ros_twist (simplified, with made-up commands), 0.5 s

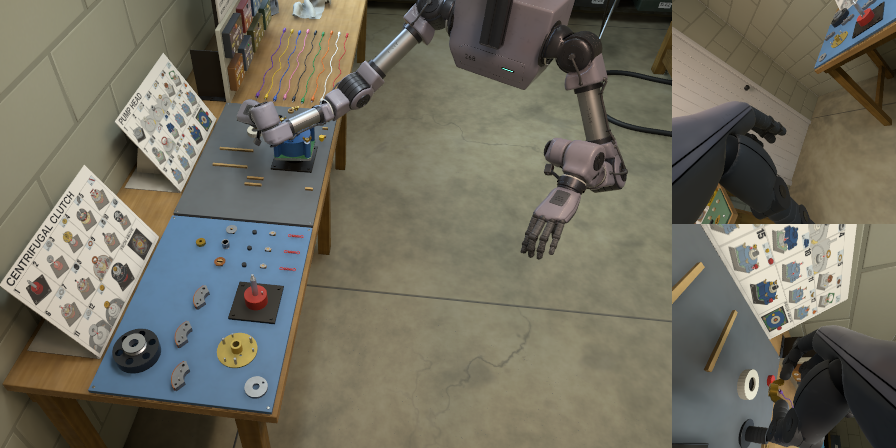R 459 -619 113, -65 -21 -73, 19 -98 11, 13, tips 15 26 108, 22 64 109, 5 45 64, -12 42 58, -28 40 52. L 522 387 225, 26 20 -94, -95 24 -21, 96, tips 15 12 123, 26 -105 124, 5 -106 125, -16 -106 122, -40 -102 103. Base. Camera 1567 563 1213, -57 -43 -70, -61 79 0

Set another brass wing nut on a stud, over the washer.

right_twist: {linear: {x: 0.054, y: 0.194, z: 0.063}, angular: {x: -0.41, y: 0.85, z: 0.42}}
right_gripper: {position: 0.000}
right_thumb: {thumb_x: 0.000, thumb_y: 0.000, thumb_z: 0.000}
right_index: {index_x: 0.000, index_y: 0.000, index_z: 0.000}
right_middle: {middle_x: 0.000, middle_y: 0.000, middle_z: 0.000}
right_ring: {ring_x: 0.000, ring_y: 0.000, ring_z: 0.000}
right_little: {little_x: 0.000, little_y: 0.000, little_z: 0.000}
left_twist: {linear: {x: 0.000, y: 0.000, z: 0.000}, angular: {x: 0.00, y: 0.00, z: 0.00}}
left_gripper: {position: 0.096}
left_thumb: {thumb_x: 0.000, thumb_y: 0.000, thumb_z: 0.000}
left_index: {index_x: 0.000, index_y: 0.000, index_z: 0.000}
left_middle: {middle_x: 0.000, middle_y: 0.000, middle_z: 0.000}
left_ring: {ring_x: 0.000, ring_y: 0.000, ring_z: 0.000}
left_little: {little_x: 0.000, little_y: 0.000, little_z: 0.000}
cmd_vel: {linear: {x: 0.000, y: 0.000}, angular: {z: 0.000}}
